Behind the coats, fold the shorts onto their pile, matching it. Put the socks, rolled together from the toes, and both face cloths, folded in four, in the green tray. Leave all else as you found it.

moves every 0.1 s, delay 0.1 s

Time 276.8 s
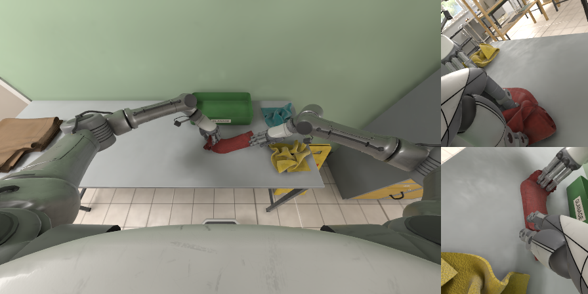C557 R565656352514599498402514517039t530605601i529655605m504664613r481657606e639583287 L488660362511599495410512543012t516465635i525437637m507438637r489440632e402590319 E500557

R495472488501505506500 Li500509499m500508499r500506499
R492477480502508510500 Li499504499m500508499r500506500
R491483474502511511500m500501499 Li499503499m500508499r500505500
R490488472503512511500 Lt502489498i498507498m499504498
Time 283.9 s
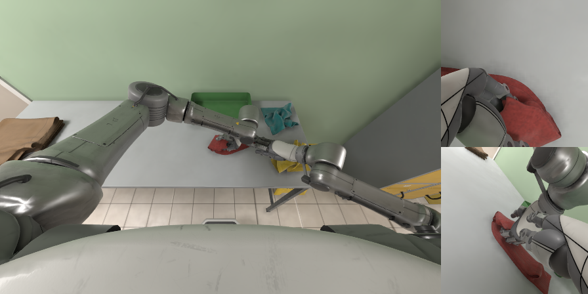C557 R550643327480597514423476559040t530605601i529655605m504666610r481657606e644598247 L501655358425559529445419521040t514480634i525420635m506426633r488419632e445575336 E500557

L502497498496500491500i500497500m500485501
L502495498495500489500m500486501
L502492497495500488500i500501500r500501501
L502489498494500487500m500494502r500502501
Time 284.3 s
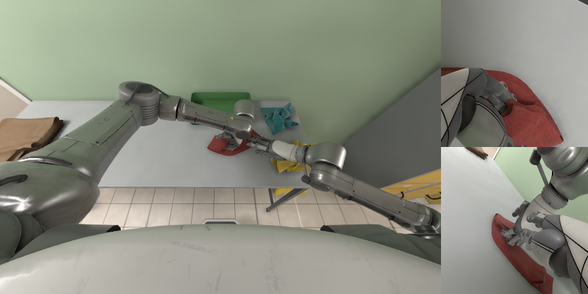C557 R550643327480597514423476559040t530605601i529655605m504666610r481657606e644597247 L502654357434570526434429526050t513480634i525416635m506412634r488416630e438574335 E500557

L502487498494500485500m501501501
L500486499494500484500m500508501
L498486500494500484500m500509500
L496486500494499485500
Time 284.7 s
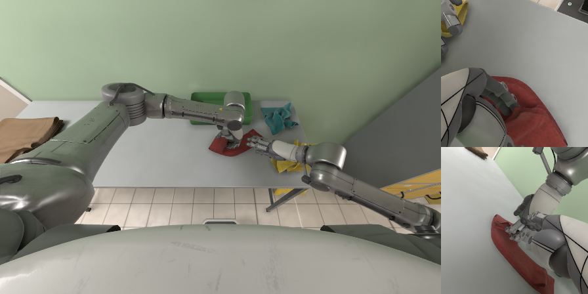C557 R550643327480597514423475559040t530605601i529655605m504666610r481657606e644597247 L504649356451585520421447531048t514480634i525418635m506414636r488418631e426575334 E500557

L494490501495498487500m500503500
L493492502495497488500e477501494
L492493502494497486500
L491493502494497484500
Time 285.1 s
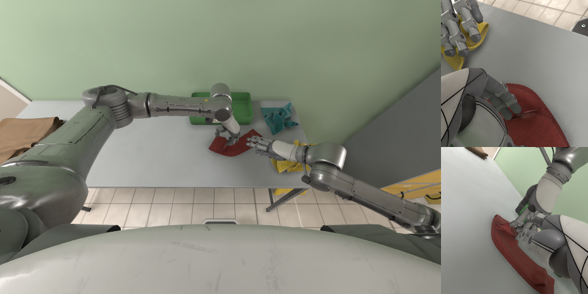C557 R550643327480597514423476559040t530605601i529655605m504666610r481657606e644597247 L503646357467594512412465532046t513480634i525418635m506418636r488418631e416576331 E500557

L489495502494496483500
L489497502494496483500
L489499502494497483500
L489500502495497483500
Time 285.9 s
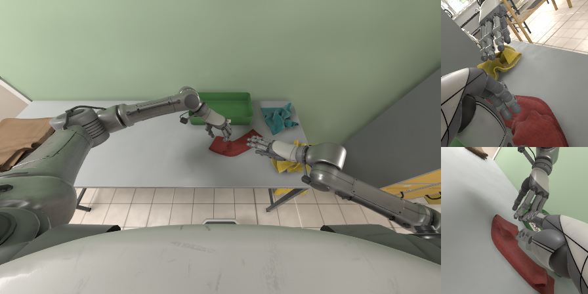C557 R550643327480597514423476559040t530605601i529655605m504666610r481657606e644597247 L498645358512599497404512526046t514480634i525418635m506418636r488418631e398586319 E500557

L497501500499499496500
hold
hold
L499499499500500500500
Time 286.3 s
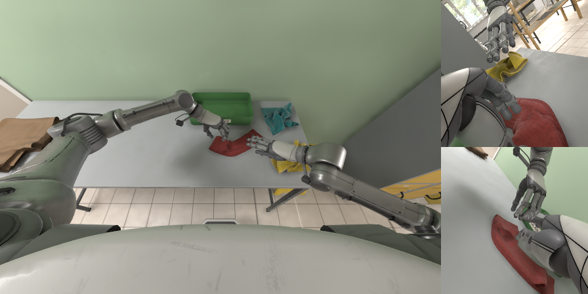C557 R550643327480597514423476559040t530605601i529655605m504666610r481657606e644597247 L497646359520598495405521524046t514480634i525418635m506418636r488418631e396589317 E500557

R499499500500500499500 L499500498500501500500t499503500i500497500m500497500r500497500
R499499502499498498500 L499500498500502501500t499507500i500493500m500493500r500493500
R498501504498496496500 L500501498501503502500t498510500i500491500m500490500r500490500
R498504507497495494500 L501503498501505503500t498511500i500490500m500490500r500489500
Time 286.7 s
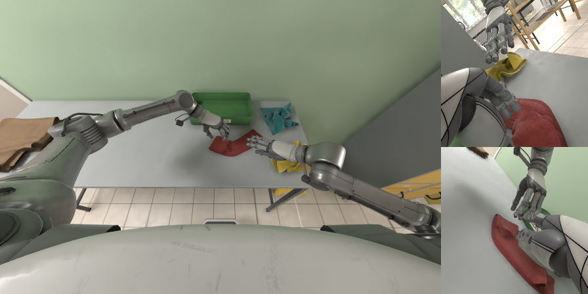C557 R550643328482597513421478558040t530605601i529655605m504666610r481657606e645596250 L497646359519598494406520526056t513485634i525413635m506413636r488413631e397589317 E500557

R497507509496494492500 L501506497501506504500i500492500m500492500r500492500
R496511510495493491500 L501508496502507505500
R495513509494492492500 L500510497502507505500
R494515508495493492500 L500511497502506504500
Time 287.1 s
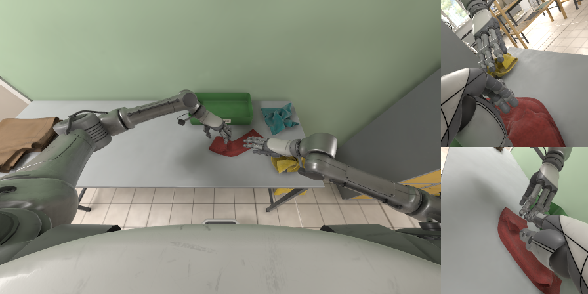C557 R549648331492600506415490551040t530605601i529655605m504666610r481657606e643595263 L497649358513599495407514535074t511494634i525404636m506404636r488403631e401588319 E500557

R494515507496494492500 L500512498502504504500
R493516507496495492500 L500512498501502503500
R494516506496496493500 L500512499501501502500
R494517505497497494500 L500513498501500502500
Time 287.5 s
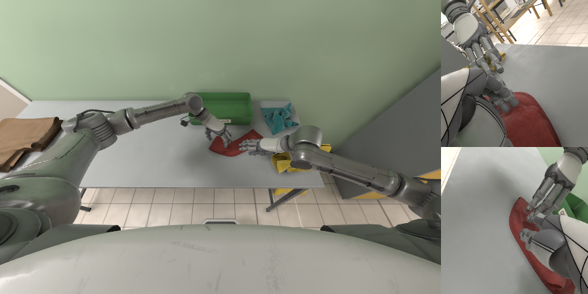C557 R547655334503600499410504544040t530605601i529655605m504666610r481657606e638597274 L497654357508600496409509540075t511494634i525404636m506403636r488403631e404590320 E500557

R495515504498497495500 L499512499e505502502
R495513503498498495500 L499509499501500501500
R496510502499499496500 L499506499
R497507501499499498500 L500505498
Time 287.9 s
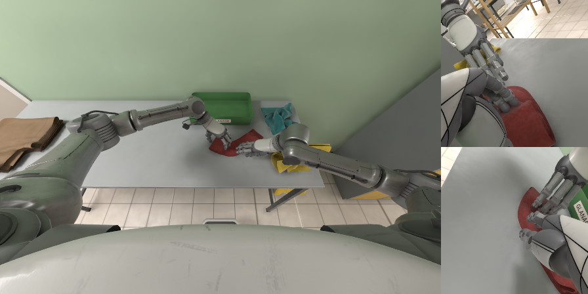C557 R546660336510599495409511541040t530605601i529655605m504666610r481657606e635599278 L497659357506600497408506540075t511494634i525404636m506403636r488403631e405590320 E500557

R499504500 L500503499
R499502500500500499500
L499500499
hold
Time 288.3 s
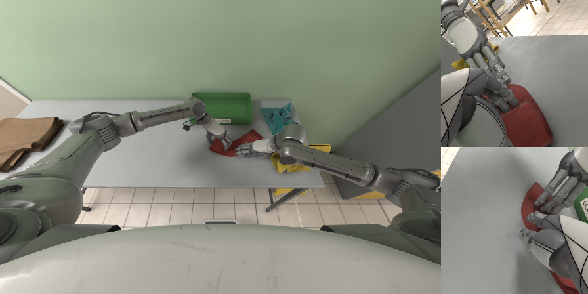C557 R546663337513599495409514540040t530605601i529655605m505666609r481657606e633600280 L497660357506600497409506540075t511494634i525403635m506403636r488403631e405591320 E500557

hold
Rm500499501 Lm500500499
hold
R499500499 L499500499t500498500i500503500m500503500r500503500
R499502499 L498500500t501495500i500507500m500507501r500507500
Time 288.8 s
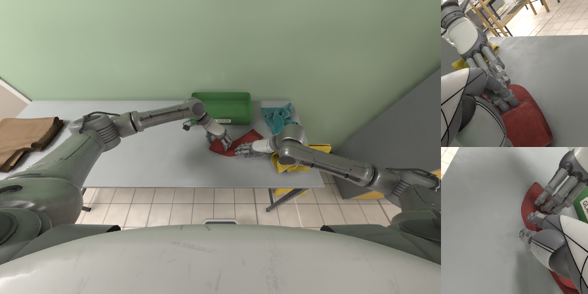C557 R546663337513599495409513540040t530605601i529655605m505666609r481657606e633600279 L497660357506600497409506540074t511494634i525404635m506404635r488404631e405591320 E500557

R500503499 L497500500t501492500i500510500m500510500r500510500
Rm500499502 L496500500t502490500i500511500m500511500r500511500
L496500500t502490500i500512500m500511500r500511500
R499500499m500497504 L495500501t502491500i500510500m500505500r500505500
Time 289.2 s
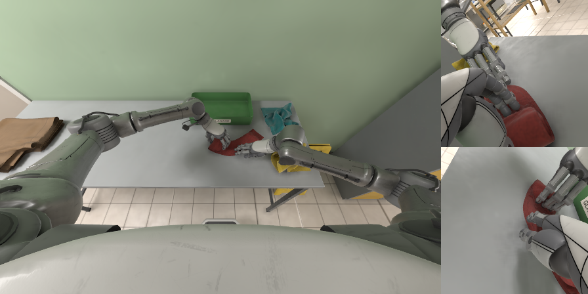C557 R546664337512599495409513540041t530605601i529655605m505668607r481657606e633601279 L496660358506600497409507540055t513485634i525413635m506414635r488415631e405591320 E500557

Rm500496505 L495500501t500497500i500505500m500505500r500504500
Rm500495505 L495500501t500497500i500504500
Rm500495506 L496500501t500498499m500502499r500505500
L496500501t500492499i500507499m500503499r500505500
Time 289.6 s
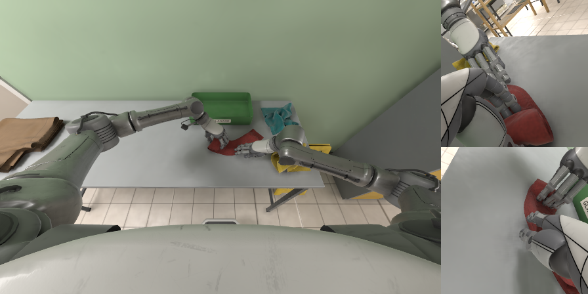C557 R545664337512599495409513540040t530605601i529655605m505667608r481657606e633601279 L495660358506600497409507540043t514478634i525418636m506420635r488421631e404591320 E500557

R500500499m500495506 L495500501t501488498i500510498m500505499r500505500
L495500501t500489498
Rm500494506 L496500501t500494499m500504500r500503500
L496500501t499500500i500502500r500504500
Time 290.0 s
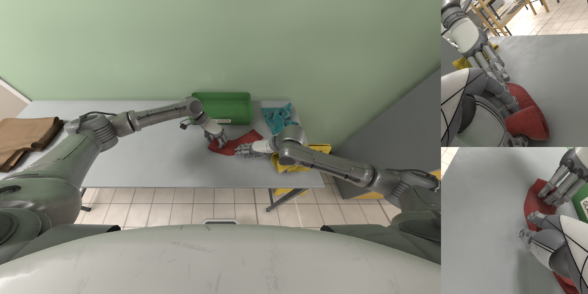C557 R545664337512599495409513540040t530605601i529655605m505667609r481657606e633601279 L493660359506600497409506540025t516467632i525426634m506424635r488426632e403590320 E500557

Rm500494506 Lt499503501
Lm500502500r500503500
Rm500494506 Lt499503501i500501500
Lr500502500
Rm501494507 Lt499502500
hold
Lt500502500
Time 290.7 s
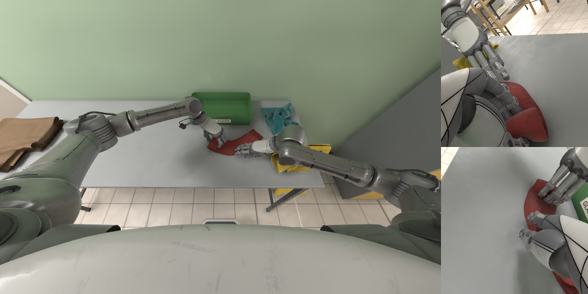C557 R545663337512599495409513540040t530605601i529655605m505666610r481657606e633601279 L493660359506600497409506540030t515471634i525425635m506426635r489430632e403590320 E500557

hold
Rm500494506 Lt500497500i500503500m500502500
L498500500t500492499i499506500m500503500
L497500500t501489498i499507499m500504499
L496500500t500490498i499508499m500505499r500502500
L497500500t500493498r500503500
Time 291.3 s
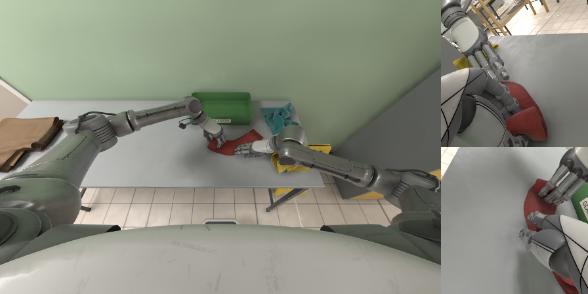C557 R545663337512599496409512540040t530605601i529655605m505666610r481657606e633601279 L492660359506600497409506540021t516466633i524429635m506428635r489430632e403590320 E500557

L497500501t500495499i500506499m500504499r500503499
L497500501t499496499i500506498m500504499r500503499
L497500500t499497499r500503500
Rm500494507 L497500500t499496499i499506498r500503500
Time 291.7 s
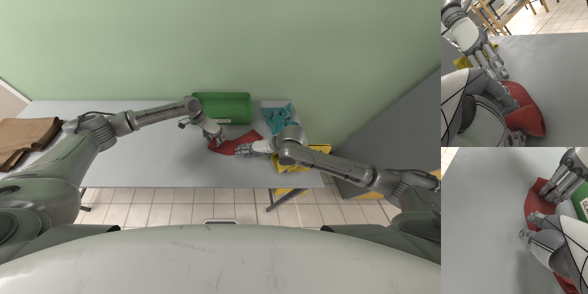C557 R545663337512599496409512540040t530605601i529655605m505666610r481657606e633601279 L491660360506600497409506540012t517460632i525432634m506431634r489433631e402590319 E500557

L496500500t499496499i499505499m500503500
L496500501t499496499
L496500501t499496499i500506499r500502500
Lt499496499m500504499
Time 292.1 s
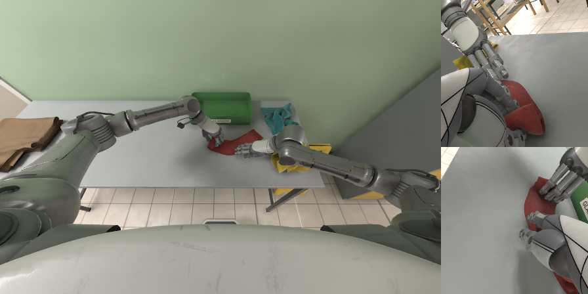C557 R545663337512599496409512540040t530605601i529655605m505666610r481657606e633601279 L491660360506600497409506540011t517459632i524432635m506432635r489435632e402590319 E500557

Lt499496499
Lt500495499i499507499r500502499
Rm499493507 Lt500495499m500504499
Lt500495498i499507498r500503500
Lt500494498i499508498m500505499
Lt500494498
Lt500494499
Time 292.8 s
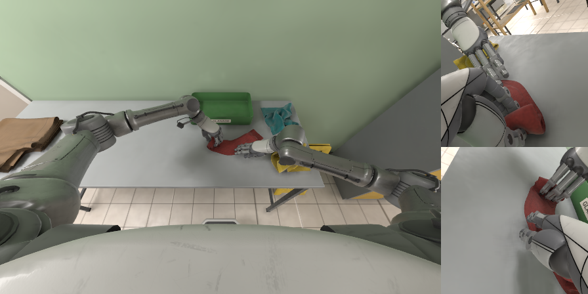C557 R545663337512599496409512540040t530605601i529655605m505666610r481657606e633601279 L490660360506600497409507540009t517459633i524434635m507434635r489438632e402590319 E500557

Lt500493498r500502499
Lt500493498
R501500499499500499500 L498500499500500501500t500493498i500508498m499505499r500503499
R501499499 L498499499501500503500t500493498
R502497498 L499498499502500505500t500493497m500505498r500502500
R503495497500500499500 L500497499503500507500t500492497i499508497m500505498r500502500
R504493497500500500500m500496505 L501495498504500508500t500491497
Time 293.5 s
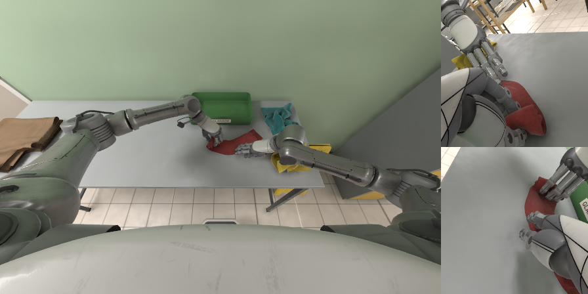C557 R546663336511599495409512539038t530605601i529655605m504663613r481657606e634600278 L490659360501600499408502540008t517460633i525436635m506435635r489440631e402588320 E500557

R505491497500500501500m500499501 L503493498505500510500t500492498i499507498
R506490496501500502500m500504495 L504493497506500512500t500491498
R507490495501500502500m500505494 L505493497506500513500t500491497
R508492495501500502500 L505494496506500513500t500491497m500504499r500501500
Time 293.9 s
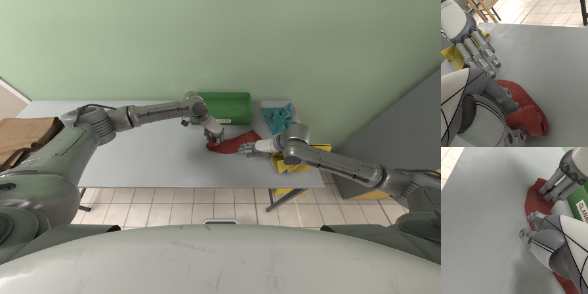C557 R548659335509599496409510539038t530605601i529655605m504662613r481657606e637596276 L491657360486599506409485539007t517460633i525437635m506437635r489441631e406584324 E500557

R508494495501500502500 L505494497506500512500t501490497i499507498
R508495494501500503500m500501499 L504495497506500512500t501490497
R509495494501500504500 L504496497506500512500t501490497
R510496493501500504500 L505496497506500513500t501489497i499507498m500504499r500501500
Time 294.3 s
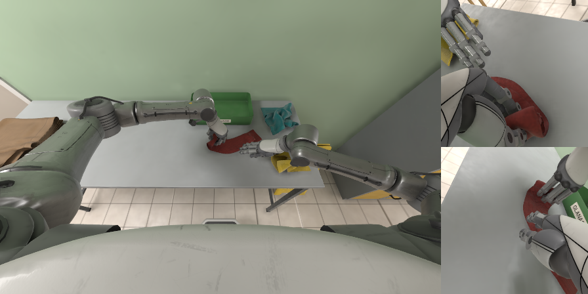C557 R552657333505600498408506540039t530605601i529655605m504665610r481657606e641593272 L492655359469594514414466537006t517460633i525438635m506437635r489442631e412580328 E500557

R511497493502500503500 L505496496505500513500t501489497
R511497494502500504500 L506496496505500512500t501489496m500505498e523490510
R511497494502500504500 L505497496506500512500t501488496i499508497r500502500
R510497494502500504500 L505498496506500513500t501488496
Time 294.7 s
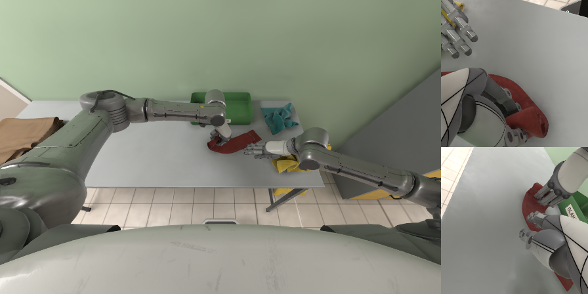C557 R556656331499600500408499540039t530605601i529655605m504665610r481657606e645588266 L494653359452586520421448534006t517460634i525438635m507438635r489443631e420576332 E500557

R509498494502500504500 L506498496506500513500t501488496
R509499494502500504500 L507498496506500512500t501488496
R510500494502500504500 L509499495506500512500t501488496
R510500494502500505500 L509502494505500512500t501488496
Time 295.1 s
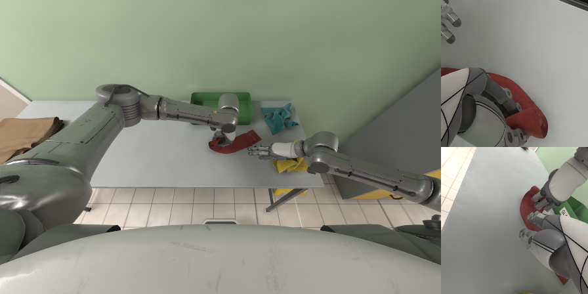C557 R560656329494600503408493539039t530605601i529655605m504665610r481657606e648583261 L496653358438574527432432529006t517461634i525439635m507438635r489444632e431575335 E500557

R510500494502500505500 L511503493504500511500t501488496
R508500495502500504500 L511505494504500509500t501488496
R505500496501500504500 L509505495503501506500t501488496
R502500498501500503500 L506504496502500504500t501488496
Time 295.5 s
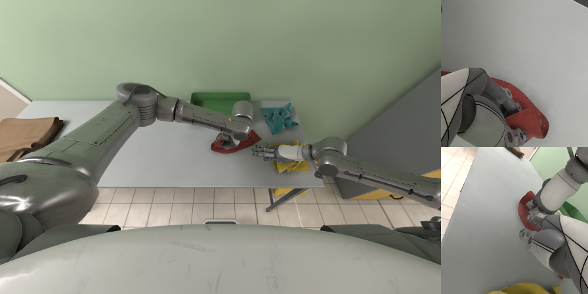C557 R564656328487599506409486539039t530605601i529655605m504665610r481657606e651578257 L500654356428562531443421524006t517461634i525439635m507438635r489444632e442576335 E500557

L502501497501500502500t501488496
Lt501488496
R499499499 L499499499t501488496
Lt501488496
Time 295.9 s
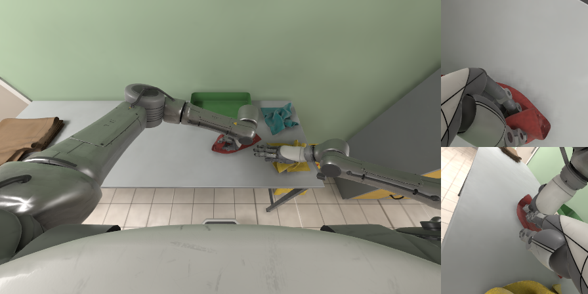C557 R564656327485599506409484539039t530605601i529655605m504665610r481657606e651578257 L501655356426559532445420524006t517461634i525439635m507438635r489444632e444576335 E500557

Lt501488496
Lt501488496
Lt501488496
Lt501488496
Lt501488496
Lt501488496
Lt501488496
Lt501488496
Lt501488496
Lt501488496
Lt501488496
Lt501488496
Lt501488496
Lt501488496
Lt501488496
Lt501488496
Lt501488496
Lt501488496
L500499499t501488496
L503500498500498500500t501488496
L506500498500496500500t501488496
L509500498500494500500t501488496
